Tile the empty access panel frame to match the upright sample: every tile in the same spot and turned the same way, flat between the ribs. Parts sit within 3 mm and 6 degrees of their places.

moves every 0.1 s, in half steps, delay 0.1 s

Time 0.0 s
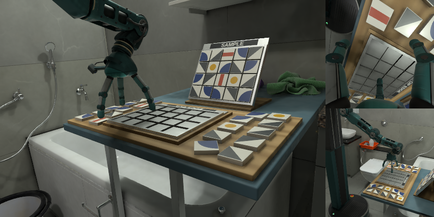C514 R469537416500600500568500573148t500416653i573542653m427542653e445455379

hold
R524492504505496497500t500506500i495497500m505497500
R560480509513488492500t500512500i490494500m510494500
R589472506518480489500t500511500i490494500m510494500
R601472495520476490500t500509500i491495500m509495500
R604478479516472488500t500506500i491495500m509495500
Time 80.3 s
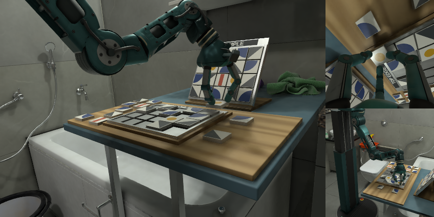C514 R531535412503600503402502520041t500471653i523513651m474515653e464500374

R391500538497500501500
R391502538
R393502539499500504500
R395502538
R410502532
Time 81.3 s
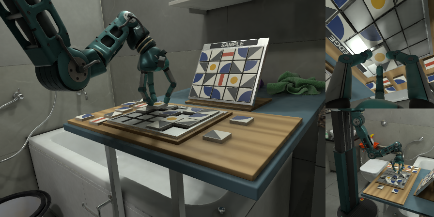C514 R492536425502600502402501520041t500471653i523513651m474515653e446505375

hold
R498508499
R496516499499502502500
R497520497
R499518497
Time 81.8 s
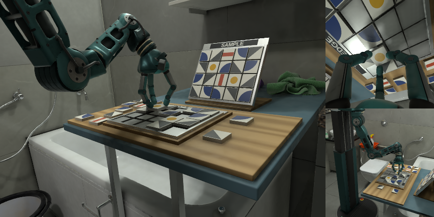C514 R492539425501600501402500521041t500471653i523513651m474515653e445506374

R498516499
R500512500
R500506500
hold
R500504500498500499500
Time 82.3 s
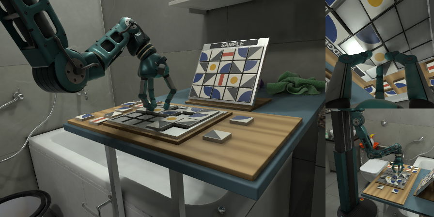C514 R492541425501600502402500521038t500470653i519511650m474515653e445506373

hold
hold
Rm509495497
Rt500504499i503502501m506497498
Rt500499499i508504502m500500499
Rt500495500i511506503m496502500
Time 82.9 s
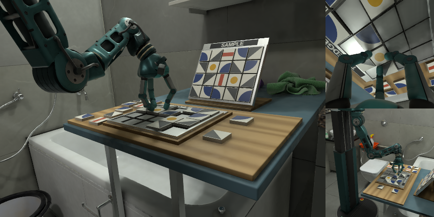C514 R492541425501600502402501521039t500470653i520512650m474515653e445506373

Rt500495500m495503500
Rt500495501i505503501
Rt500496501m495503501
hold
R500502500t500497500
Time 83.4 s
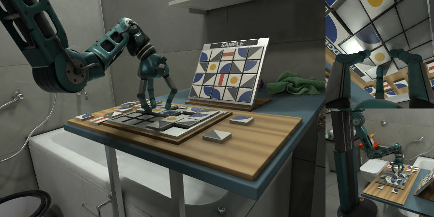C514 R492541425501600501402501521054t500464653i530517653m470517652e445506373

R500500500
R501494503500500500500m497502501
R498484518t500501500
R495474541t500502500m500500499
R493480567m502499500
R493490586501500498500m502499500
R492498596
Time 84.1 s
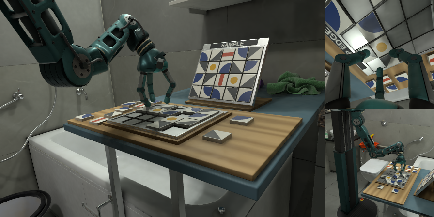C514 R491537435501600501402501521054t500465652i530517653m469518653e447501384

R492500596503498499500
R492500596
R491498594
R491500594
R492504588503500499500
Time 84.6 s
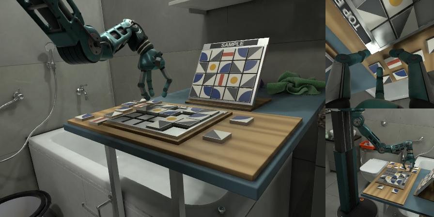C514 R489537461502600502402502520053t500465652i530517653m469518653e449486404

R494510570
R495514547
R497510522
R500504506
hold
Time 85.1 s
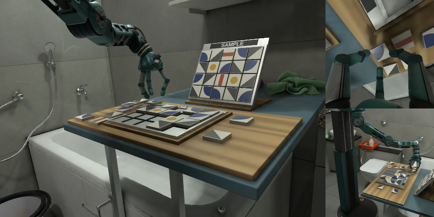C514 R487539475503600502402502520053t500465652i530517653m469518653e450474414

hold
hold
hold
R498512499
R499524497
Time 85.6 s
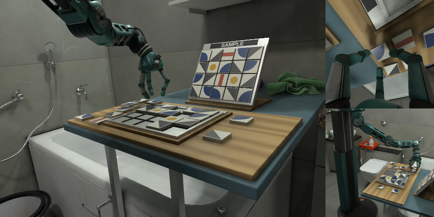C514 R488539475503600503402502520053t500465652i530517653m469518653e450474414

R501526498503500499500
R500520500t500503500i497498500m503498500
R500514500t500505500i495497500m505497500
R500508500t500505500m505497500
R500504500t500505500i500500499m505497500
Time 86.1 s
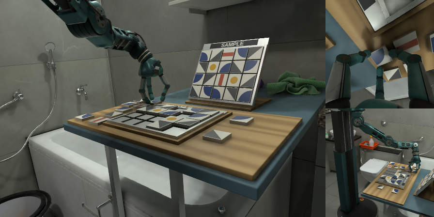C514 R488544474503600504402503520048t500468653i528516653m472516653e450474414

Rt500505500i500500499m501500499
Rt500506499
Rt500506500
Rt500506500
R498502499t500503499i496498499m505497499
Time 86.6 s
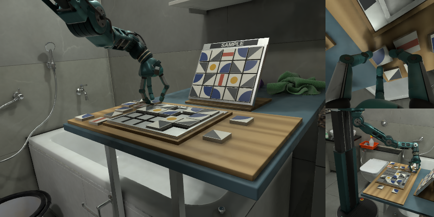C514 R488544474504600504402503520046t500473653i529517652m472516652e450474414

Rt500506497i492495498m508495498
hold
R498502499m508495497
hold
R500500500
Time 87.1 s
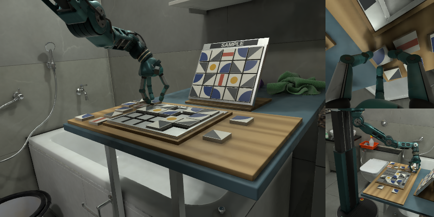C514 R488544475504600504402503520043t500473653i526515652m472516653e450474414

R500488500
R499472496
R497462478
R491458455
R488470427497498501500
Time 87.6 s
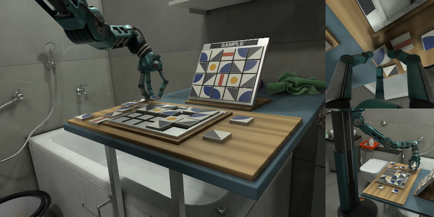C514 R487537470503600504402503520043t500473653i526515652m472516653e449482408

R484484407
R483496396
R482500393
R483502391497500501500
R483500391
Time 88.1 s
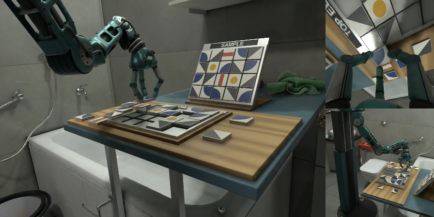C514 R482535444503600503402502519043t500473653i526515652m472516653e444501386

R482500393
R482500393497500501500
R482502393
R483502396497500501500
R485504411
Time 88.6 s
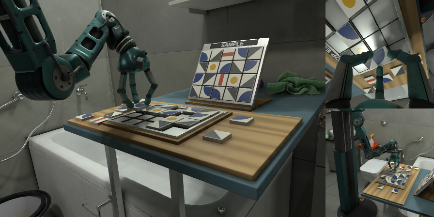C514 R477535416502600503402501519043t500473653i526515652m472516653e437510364

R488504433
R493504462497500501500
R499502485
hold
hold
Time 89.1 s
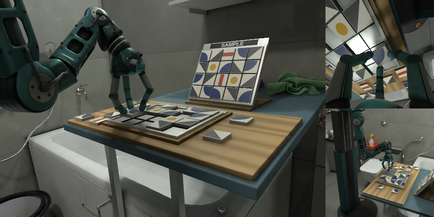C514 R476536406501600502402501519043t500473653i526515652m472516653e435511356

R500510500498504499500
R500520500498506499500
R502522501500506500500
R502518501
R500514500
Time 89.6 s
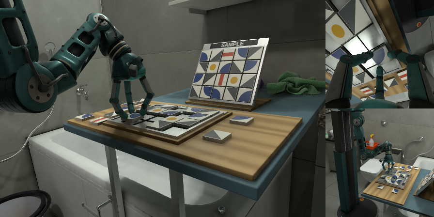C514 R476540406501600501403501523043t500473653i526515652m472516653e434512355

R500510500
R500506500
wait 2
Rt500504498i496498498m507496497
Rt500499499i499500499m504498498
Rt500494500i503502501m499500500
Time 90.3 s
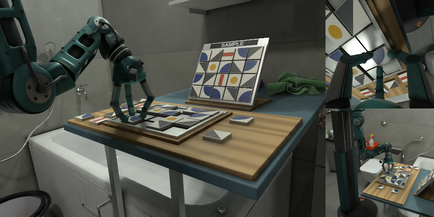C514 R476541406501600501403501523043t500473652i526515651m472516652e434512354

R500500500t500492500i504502501m498501500
R500500500i504503501m497502500
Rt500497500i504502501
R500498500i502501500m499501500
R500494500
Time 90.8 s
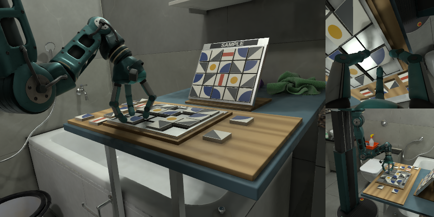C514 R476541406501600501403501523054t500465652i531518653m469518652e434512354

R498486506501504498500i499500500
R496474513503514497500
R495468522509520490500
R493472527516520482500
R490476532520520477500
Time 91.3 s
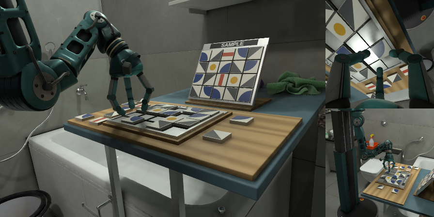C514 R475535410509599508406506534053t500465652i530517653m470518652e434511357

R489478534523520476500
R489480534526520479500
R490482537529520482500
R490484537530520486500
R490488537533518490500
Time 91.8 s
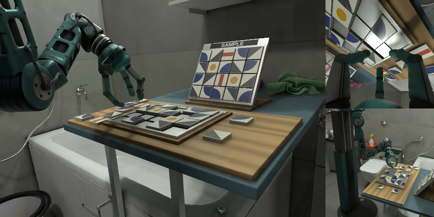C514 R473530420530591527417512554053t500465652i530517653m470518652e432511357

R491488535533518494500
R492490531534518498500
R493492527534516505500
R494494523535516509500
R495494522536516512500
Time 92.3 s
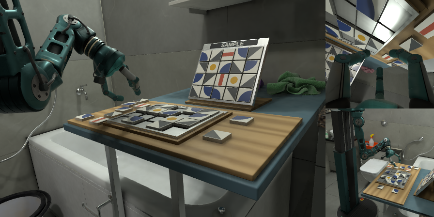C514 R471527429537580548427493568053t500465652i530517653m470518652e431512356

R496496520534516513500
R496498518532516517500
R497498516532516519500
R498498514529516520500
R498498514529516522500
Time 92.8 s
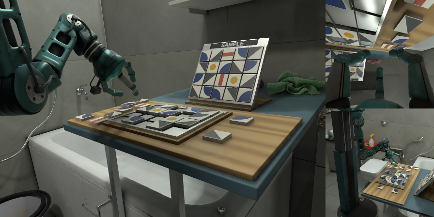C514 R470526434534568565441462571053t500465652i530517653m470518652e431512352

R498500514529516522500
R496500513526516523500
R496500511526516525500
R498500512526518525500
R499500510523518526500
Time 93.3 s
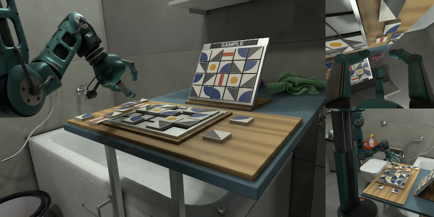C514 R469525438532557575464434566053t500465652i530517653m470518652e431512350

R497500510521518526500
R497500510519520527500
R496502511518520529500
R498502512518520529500
R498500512518520529500
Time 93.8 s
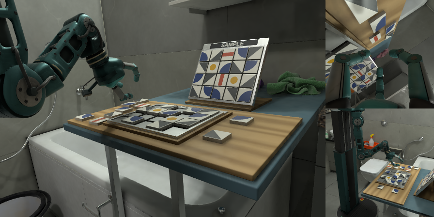C514 R468526441533552579494417556053t500465652i530517653m470518652e431512349

R496500511515520530500
R499500510514520530500
R498500512511520531500
R498500512510520533500
R496502511508520532500
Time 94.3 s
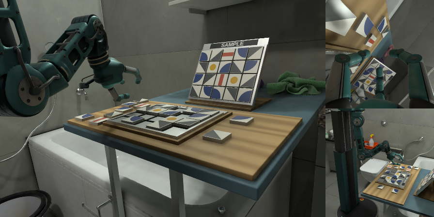C514 R468526444533551579528414543053t500465652i530517653m470518652e432512352

R496502511507520532500
R498500514504522533500
R498500514504522533500
R498502514502520532500
R498502514498520533500
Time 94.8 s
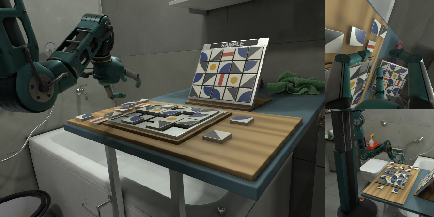C514 R467526448533558575560426531053t500465652i530517653m470518652e435511357

R497502516495520534500
R498502518493520534500
R498502518490520532500
R498502518488520530500
R498504520488522530500
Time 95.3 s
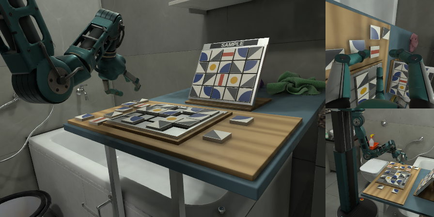C514 R466527452527572564584450522053t500465652i530517653m470518652e440509367

R497504522490522530500
R495506522488522530500
R497506522484522529500
R496506526479520527500
R495508528476518524500
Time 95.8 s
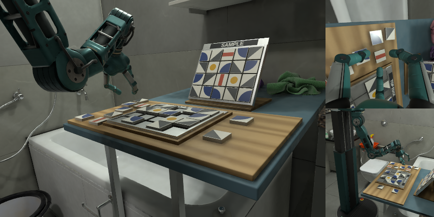C514 R465529457518586548597476508053t500465652i530517653m470518652e446504378

R495510528474518523500
R495510530474516521500
R496510530470514520500
R496512530467510517500
R497512528464504514500
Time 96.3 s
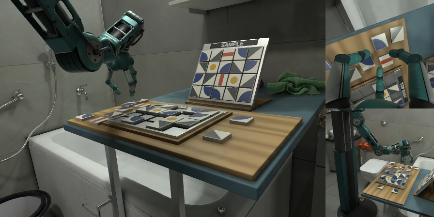C514 R463533465505598521600495498053t500465652i530517653m470518652e452494394

R498512527463498511500
R497512522468500508500
R495514522477508507500
R495518522488520505500
R494522523495530503500
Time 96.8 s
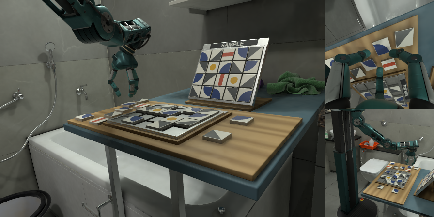C514 R462536470498600496600502492053t500465652i530517653m470518652e456477410

R496522520500526500500
hold
hold
hold
hold
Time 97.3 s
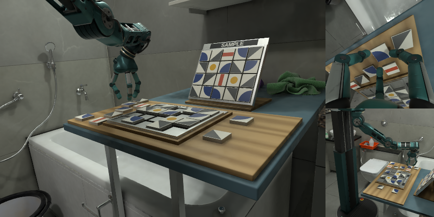C514 R461539473497600496598502480053t500465652i530517653m470518652e456476410

R501512498
R501524498
R500526500
R500520500t500502500i497499500m502499500
R500514500t500504500i496497500m504498500
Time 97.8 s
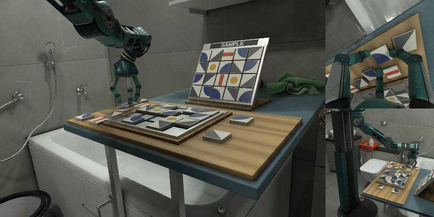C514 R461544473497600497598502480052t500466652i529517653m470517652e456475411

R500508500
Rt500504500i501500500m504498500
Rt500504500m504498500
Rt500504500m504498500
Rt500505500m505497500
Rt500505500
R500502500t500506500m503498500
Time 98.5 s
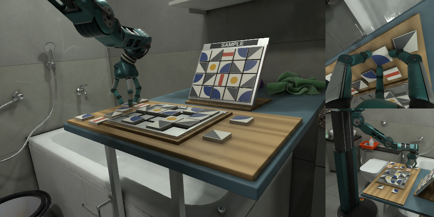C514 R462544473497600497598502481046t500471653i529517652m473515653e456475411

R500502500t500503499i498499499m504498498
Rt500506497i493496498m508495496
Rt500506497i493496498m510494496
hold
R500500500
Rt500507498
R500498500
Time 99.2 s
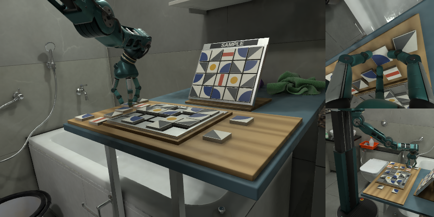C514 R461544473497600497598502480043t500471653i526515651m474515653e456475411

R500486500
R501472496500502500500
R506462481500512500500
R510460461500524500500
R515472446500532500500
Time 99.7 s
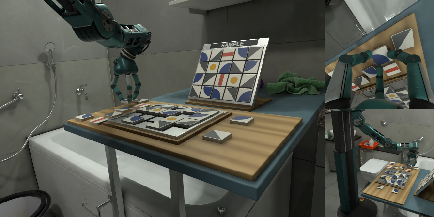C514 R462538470497600497597502475043t500471653i526515652m474515653e455483405

R518484439499536502500
R518494437499536502500
R518500437500536500500
R518502439498536499500
R518500439498536499500
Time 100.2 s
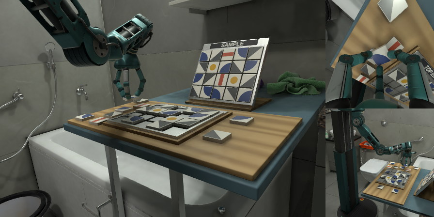C514 R467535454496600499584502445043t500471653i526515652m474515653e453497388

R518500439500536500500
R518500439500538500500
R520500439498538499500
R520500439499536497500
R518500439499536497500
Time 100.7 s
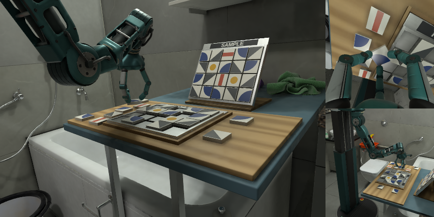C514 R472535438496600500560502420043t500471653i526515652m474515653e450505373

R518500439498536499500
R518500439500536500500
R518500439500536500500
R518500439498536499500
R520500439498536499500
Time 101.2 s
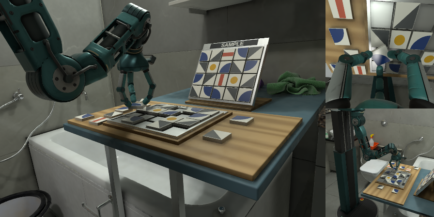C514 R477535422497600501530502405043t500471653i526515652m474515653e444510360

R518502439498536499500
R518502439498536499500
R518500439498536499500
R518500439499536497500
R516502444499534497500
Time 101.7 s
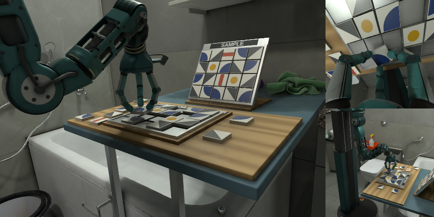C514 R482535405497600501497501400043t500471653i526515652m474515653e437512351

R513504454498528499500
R509504473498516499500
hold
hold
R500500500500500500500
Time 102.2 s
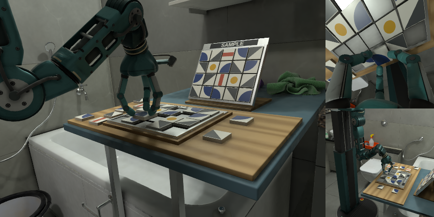C514 R484536397498600501480501402043t500471653i526515652m474515653e434512348

R500500500
hold
R497508501500498500500
R496518501500496500500
R497520501500496500500
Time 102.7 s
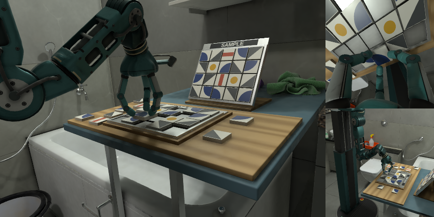C514 R484537397498600501481501402043t500471653i526515652m474515653e433512347

R500518500
R500514500
R500510500
R500506500
hold
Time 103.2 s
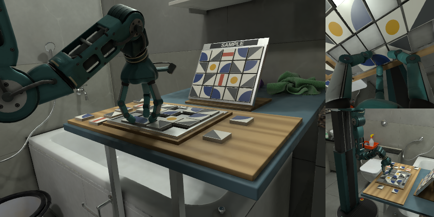C514 R484541397498600501482501402043t500471653i526515652m474515653e432512346

R500500500
hold
Rm509495497
Rt500504498i498499499m506497497
Rt500498499i501501500m500500499
Rt500495500i504502501m496502500
Rt500494500i504503501
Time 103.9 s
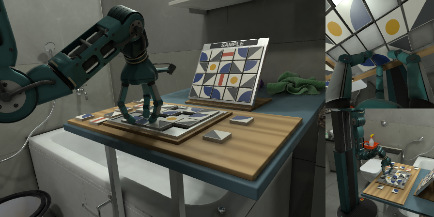C514 R484541397498600501482501402044t500470652i526515651m474515652e432512346

Ri505503501m496502500
Ri505503501
Ri505503501
hold
R500496500i505503501
R499492504500498500500
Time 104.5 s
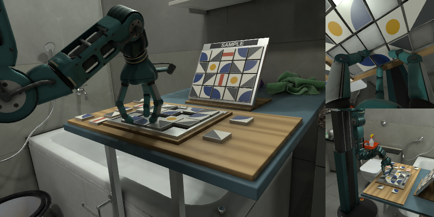C514 R483541397498600501482501402053t500465652i530517652m470518652e432512347

R491482522500492500500i504503501
R480474548501486498500i500500501
R469480576501480498500i498499500
R461492595501474498500
R456498603501472498500i498499499
